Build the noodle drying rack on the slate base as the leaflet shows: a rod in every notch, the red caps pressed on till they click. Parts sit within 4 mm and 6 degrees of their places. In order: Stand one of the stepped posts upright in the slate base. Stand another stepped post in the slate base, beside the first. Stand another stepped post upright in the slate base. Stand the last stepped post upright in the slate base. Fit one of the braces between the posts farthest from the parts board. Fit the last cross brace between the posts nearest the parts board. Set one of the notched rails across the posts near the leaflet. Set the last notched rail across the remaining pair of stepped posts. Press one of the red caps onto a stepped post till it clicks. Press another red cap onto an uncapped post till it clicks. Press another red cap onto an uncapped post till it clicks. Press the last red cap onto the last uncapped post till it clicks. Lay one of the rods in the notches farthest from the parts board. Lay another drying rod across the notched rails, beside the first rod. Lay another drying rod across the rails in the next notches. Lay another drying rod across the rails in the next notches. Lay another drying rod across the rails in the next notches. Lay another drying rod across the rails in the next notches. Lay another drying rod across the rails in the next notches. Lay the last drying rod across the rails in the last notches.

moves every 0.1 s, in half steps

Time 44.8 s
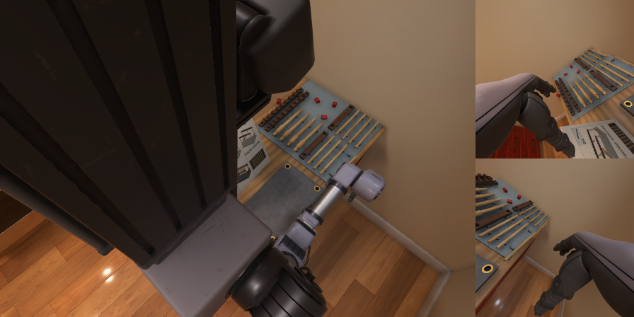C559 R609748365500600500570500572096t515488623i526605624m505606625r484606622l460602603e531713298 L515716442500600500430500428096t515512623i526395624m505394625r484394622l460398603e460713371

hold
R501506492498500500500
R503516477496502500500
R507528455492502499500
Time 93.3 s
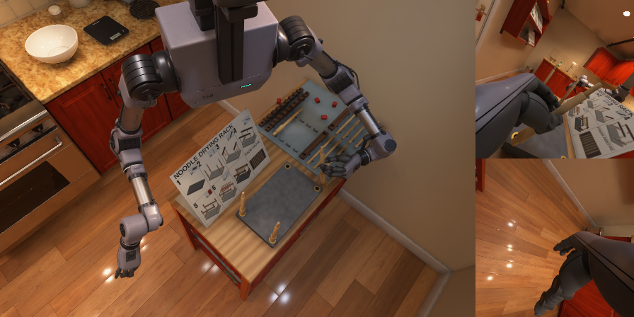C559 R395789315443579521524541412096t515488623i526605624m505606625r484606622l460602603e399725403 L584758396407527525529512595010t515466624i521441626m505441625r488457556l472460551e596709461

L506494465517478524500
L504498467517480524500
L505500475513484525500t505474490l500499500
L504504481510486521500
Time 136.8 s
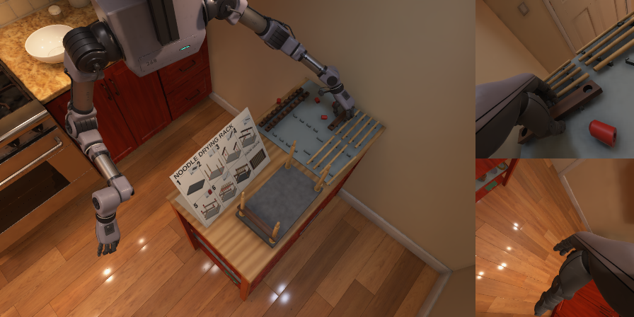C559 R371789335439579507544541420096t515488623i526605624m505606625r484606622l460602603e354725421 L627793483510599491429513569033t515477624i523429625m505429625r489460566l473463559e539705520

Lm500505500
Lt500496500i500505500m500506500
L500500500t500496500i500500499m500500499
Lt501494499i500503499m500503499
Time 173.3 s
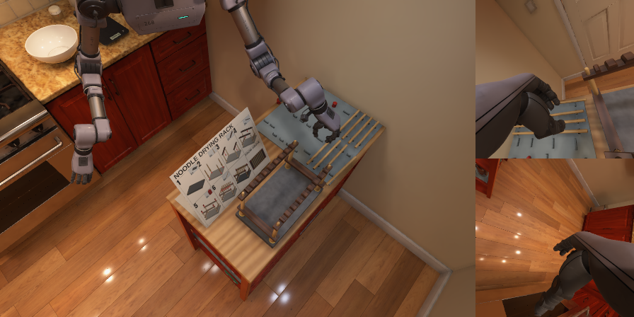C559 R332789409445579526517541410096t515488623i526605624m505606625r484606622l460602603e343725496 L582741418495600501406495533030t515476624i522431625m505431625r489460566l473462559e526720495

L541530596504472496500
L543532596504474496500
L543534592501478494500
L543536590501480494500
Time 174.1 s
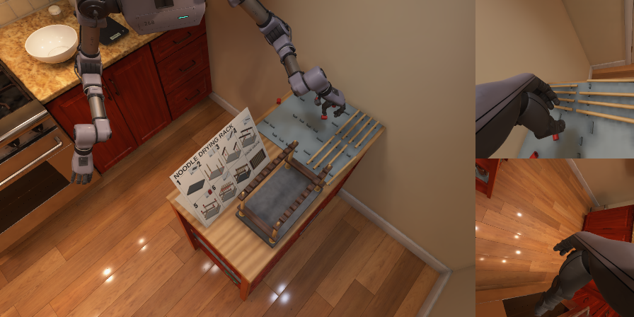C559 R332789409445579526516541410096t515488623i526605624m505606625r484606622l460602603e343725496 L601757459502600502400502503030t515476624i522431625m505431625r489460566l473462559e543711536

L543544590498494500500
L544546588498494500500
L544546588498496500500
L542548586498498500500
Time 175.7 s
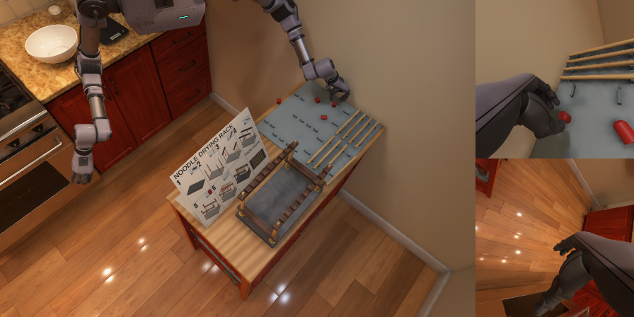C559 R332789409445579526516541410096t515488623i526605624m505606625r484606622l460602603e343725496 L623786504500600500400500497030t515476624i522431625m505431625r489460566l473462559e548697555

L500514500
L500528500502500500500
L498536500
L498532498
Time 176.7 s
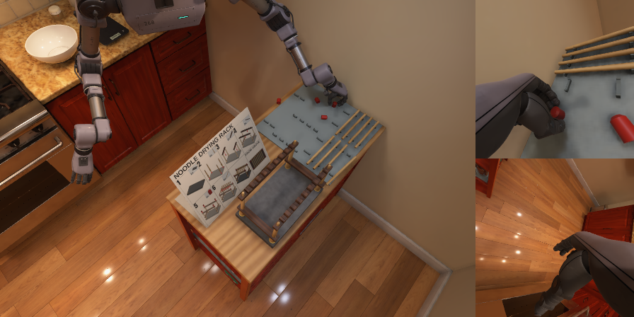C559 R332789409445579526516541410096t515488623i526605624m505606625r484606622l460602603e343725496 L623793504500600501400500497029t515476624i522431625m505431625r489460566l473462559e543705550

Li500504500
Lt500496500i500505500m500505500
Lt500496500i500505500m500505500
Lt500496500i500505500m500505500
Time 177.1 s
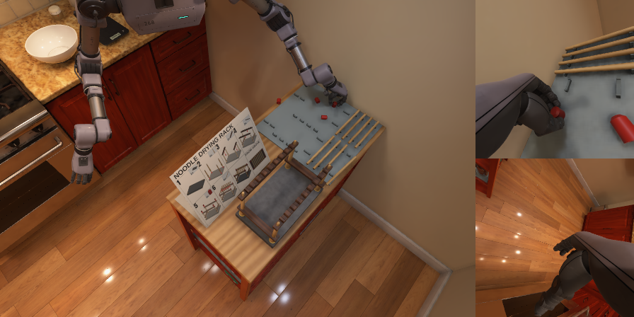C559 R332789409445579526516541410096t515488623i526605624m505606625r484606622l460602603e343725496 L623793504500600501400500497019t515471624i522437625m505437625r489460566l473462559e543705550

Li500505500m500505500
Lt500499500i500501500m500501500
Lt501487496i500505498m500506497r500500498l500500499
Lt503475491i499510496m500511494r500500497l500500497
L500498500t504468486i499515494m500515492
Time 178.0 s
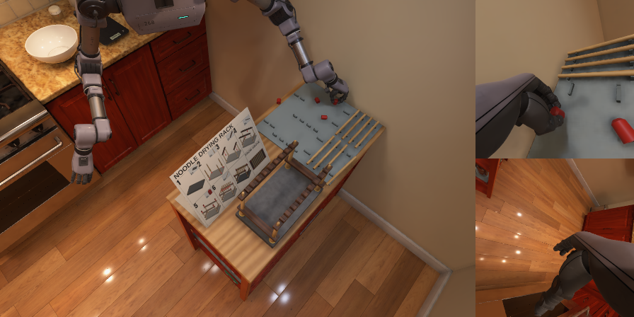C559 R332789409445579526516541410096t515488623i526605624m505606625r484606622l460602603e343725496 L623787503500600501400500497013t515467624i522440625m505439625r489460561l473462555e546700554

L473460459i499511496l500499498
L461452440
L454446429t502477492m500513494r500499497l500499498
L449446425t503474490i499513495m500514493l500499498
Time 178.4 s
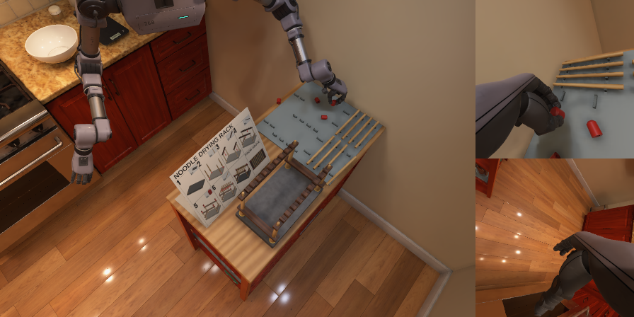C559 R332789409445579526516541410096t515488623i526605624m505606625r484606622l460602603e343725496 L615777492501600500400501497013t515468624i522440625m505440625r488459559l473461553e549695555

L447446424t504471487i499514494m500516492
L449450427t504470487i499515494r500499499l500499499
L447448426500506502500l500499499
L445450428500512502500r500499499
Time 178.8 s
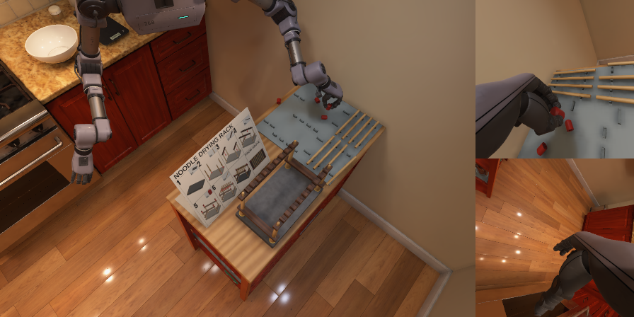C559 R332789409445579526516541410096t515488623i526605624m505606625r484606622l460602603e343725496 L603765475500600500400500499012t514467624i522441625m505440625r488458556l472460551e548700551

L443450428500516500500
L441450424500520500500
L441452424502522498500
L439452424502526498500t504473489i499513495m500515493r500499500
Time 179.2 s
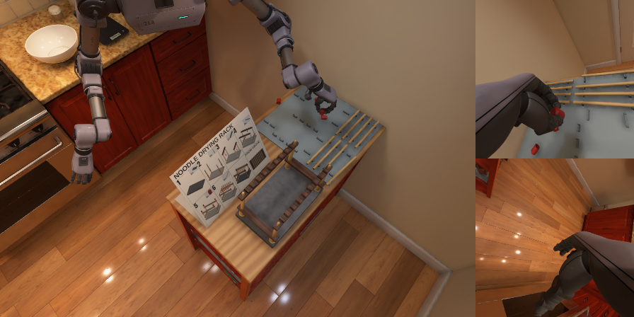C559 R332789409445579526516541410096t515488623i526605624m505606625r484606622l460602603e343725496 L590754459501600501401501513012t514467624i522441625m505440625r488458556l472460551e542710541

L435452425502528498500t504472488i499514495m500516492
L435454425502530496500t504473489i499513495m500515493
L433456425504532496500t504472488i499514495m500516492
L431458425504532496500t503473489i499513495m500515493
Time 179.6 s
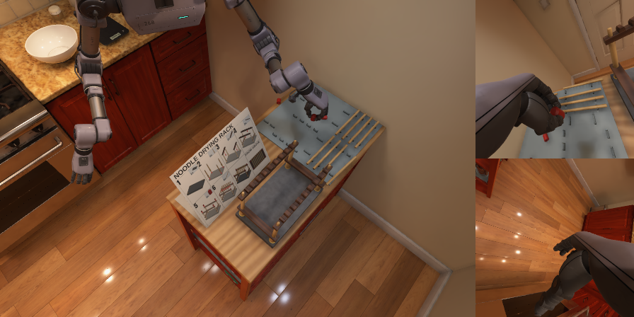C559 R332789409444579526516541410096t515488623i526605624m505606625r484606622l460602603e343725496 L576743442504600502407503535012t515467624i522440625m505440625r488457556l472460551e528723525

L431462427504534496500t502479492i499510496m500512494
L431462425504536496500
L431464425504536496500
L429466424504538498500t503479492
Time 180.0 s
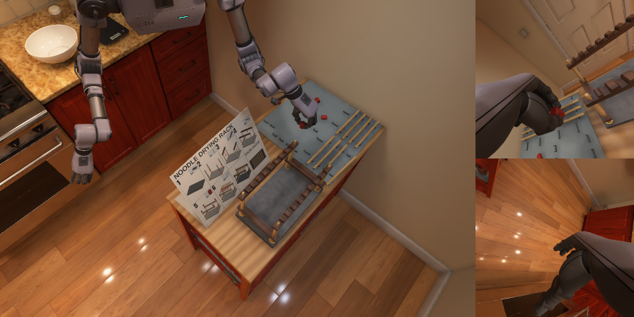C559 R332789409444579526516541410096t515488623i526605624m505606625r484606622l460602603e343725496 L563736428508600503417505556013t514468624i522440625m505440625r488457556l472460551e511729505

L429472424504538500500
L429474426504538500500
L429476426502536502500
L429478424503536506500
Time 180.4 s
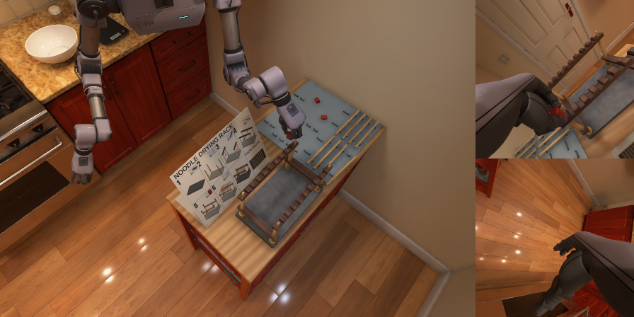C559 R332789409444579526516541410096t515488623i526605624m505606625r484606622l460602603e343725496 L545729410510599503439503579013t515468624i522440625m505440625r488457556l472460551e496726487

L428480420501536508500
L430484419499534508500
L432490419499534508500t503477491i499511496m500513494
L432494419499534508500t503474490i499512496m500514493
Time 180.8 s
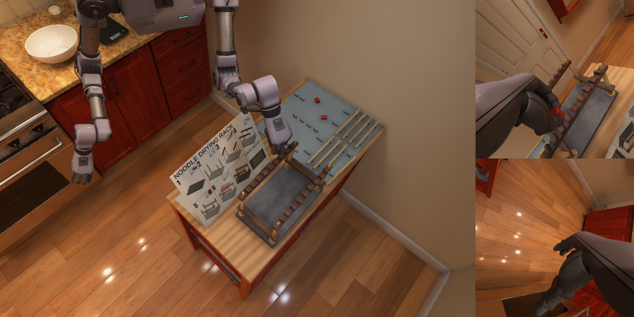C559 R332789409444579526516541410096t515488623i526605624m505606625r484606622l460602603e343725496 L531726394506600502460500591013t515468624i522440625m505440625r488457556l472460551e487719473

L434496419497532506500t503477492i499511496m500513494
L434500417497532506500t503474490i499512495m500514493
L438506419498530504500t503471488i499514495m500516492
L443510424498526502500t504470487i499514494
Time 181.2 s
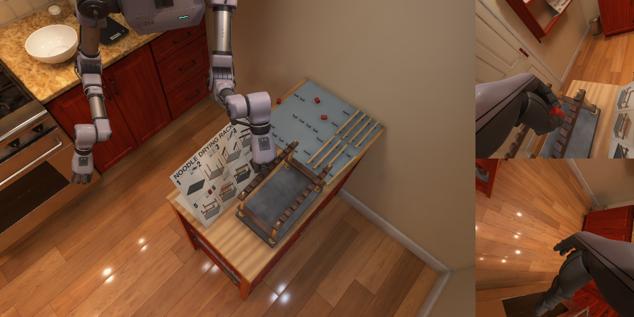C559 R332789409445579526516541410096t515488623i526605624m505606625r484606622l460602603e343725496 L514725373501600501487499599013t514468624i522441625m505440625r488457556l472460551e482711462

L450514433498516502500
L460518446498508502500
L471528457i499514495
L480534468
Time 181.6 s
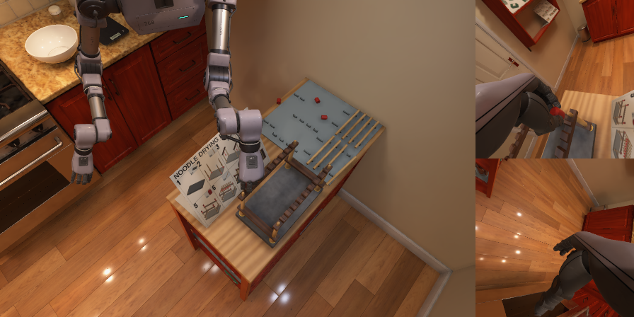C559 R332789409445579526516541410096t515488623i526605624m505606625r484606622l460602603e343725496 L504729360500600501496499600012t514467624i522441625m505440625r488457556l472460551e480705456

L490534485
L498528496
L502516502t504473489i499513495m500515492
L502506502t503479492i499510496m500512494
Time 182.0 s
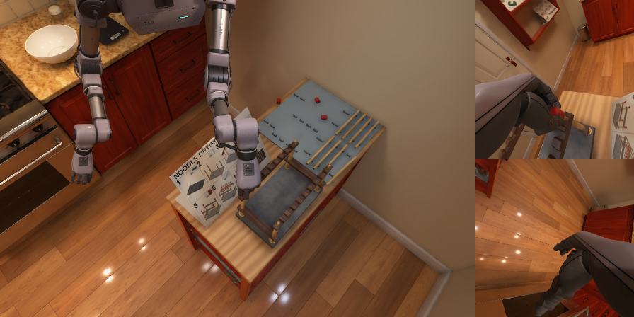C559 R332789409445579526516541410096t515488623i526605624m505606625r484606622l460602603e343725496 L503735359500600501495499600012t514467624i522441625m505440625r488457556l472460551e479705457

hold
hold
L500506502494500499500
L500508502492500499500
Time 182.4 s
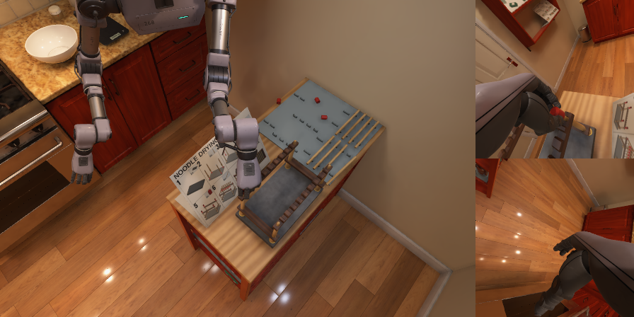C559 R332789409445579526516541410096t515488623i526605624m505606625r484606622l460602603e343725496 L503736358500600498495502600013t515468624i522440625m505440625r488457556l472460551e479706458

L500508502494500499500
L502506498
L500510500500500500500
L500512500
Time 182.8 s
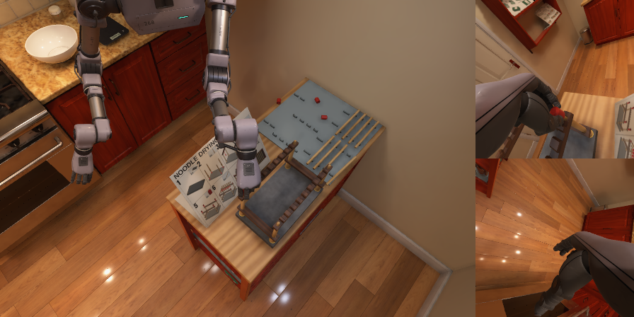C559 R332789409445579526516541410096t515488623i526605624m505606625r484606622l460602603e343725496 L503737359501600496495504600013t515468624i522440625m505440625r488457556l472460551e479708459

hold
hold
hold
hold
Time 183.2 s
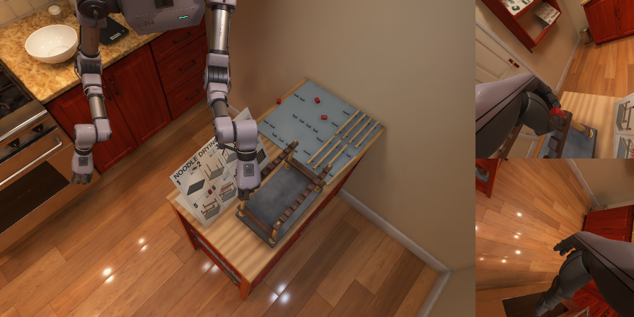C559 R332789409445579526516541410096t515488623i526605624m505606625r484606622l460602603e343725496 L503738359501600496495504600013t515468624i522440625m505440625r488457556l472460551e479708459

L500508500502500500500
L500516500
L500516500502500498500
L500514500
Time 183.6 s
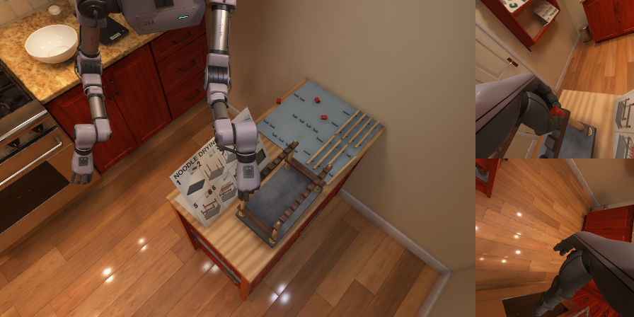C559 R332789409445579526516541410096t515488623i526605624m505606625r484606622l460602603e343725496 L503741359502600497495503600013t515468624i522440625m505440625r488457556l472460551e479708459

L500512500
L500514500
L498518502t502477492m500513494
L498522504t503474490i499512496m500514493
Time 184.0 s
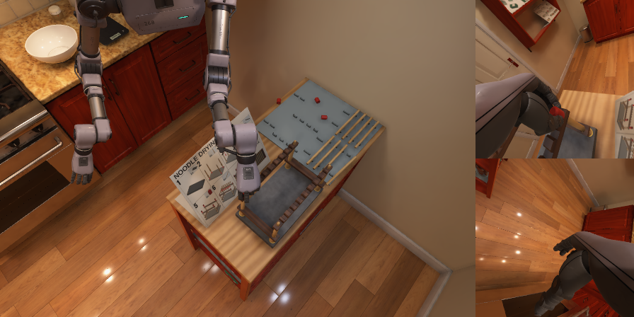C559 R332789409445579526516541410096t515488623i526605624m505606625r484606622l460602603e343725496 L503742358502600496495504600013t515468624i522441625m505440625r488457556l472460551e479708459

Lt503471488i499513495m500515492
Lt504470487i499514495m500516492
L497512506
L497504506
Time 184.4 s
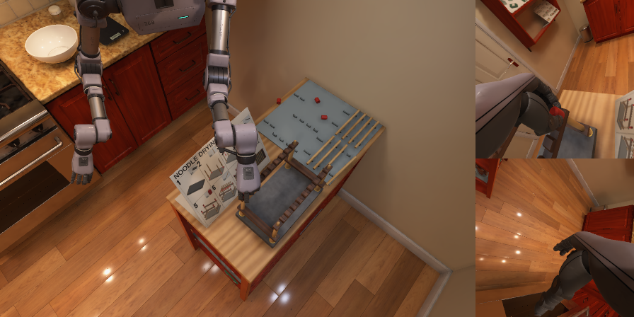C559 R332789409445579526516541410096t515488623i526605624m505606625r484606622l460602603e343725496 L503742358502600497495503600012t514467623i522441625m505440625r488457556l472460551e479708459

L498498504
L498494502
L500492500t503473489i499512495m500515493
L500494500t503479493i499509497m500512495
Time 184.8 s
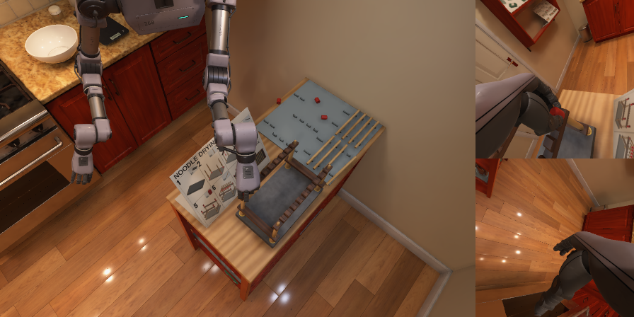C559 R332789409445579526516541410096t515488623i526605624m505606625r484606622l460602603e343725496 L503741359502600497495503600012t514468624i522441625m505440625r488457556l472460551e479708459

hold
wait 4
L500498498
hold
hold
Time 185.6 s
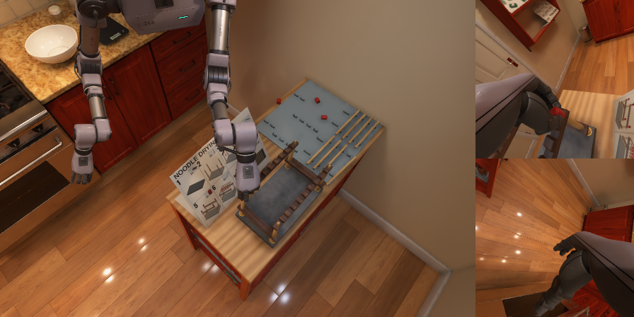C559 R332789409445579526516541410096t515488623i526605624m505606625r484606622l460602603e343725496 L503741359502600497495503600013t515468624i522440625m505440625r488457556l472460551e479708459

hold
L500504500t501489497i500505498m500506497
L500506500t499500500i500501500m500501500
L502504500t500501500i500499500m500499500
Li500499500
